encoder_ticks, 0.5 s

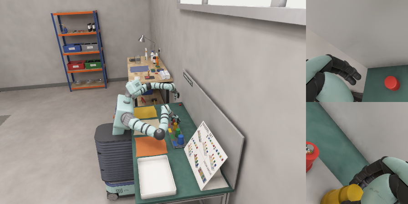R joints 80 63 -44 123 93 -111 101, 540 -149 81, 0 0 -100, 100 10 0, 25, tips 13 19 104, 18 56 105, 3 58 105. L joints 94 70 -65 85 93 -110 116, 667 351 94, 0 0 -100, -70 -72 0, 48, tips 13 -9 105, 17 -70 105, 4 -70 105. Torso joints 124. Base. Camera 189 -1733 1131, 8 89 -45, 99 -12 -4
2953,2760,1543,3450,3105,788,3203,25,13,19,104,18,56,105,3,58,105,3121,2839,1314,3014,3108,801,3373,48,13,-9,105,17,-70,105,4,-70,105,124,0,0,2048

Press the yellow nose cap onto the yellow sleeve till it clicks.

2943,2758,1542,3448,3093,796,3196,10,15,48,93,16,37,98,4,48,101,3122,2838,1314,3011,3108,801,3372,48,13,-9,105,17,-70,105,4,-69,105,124,0,0,2048
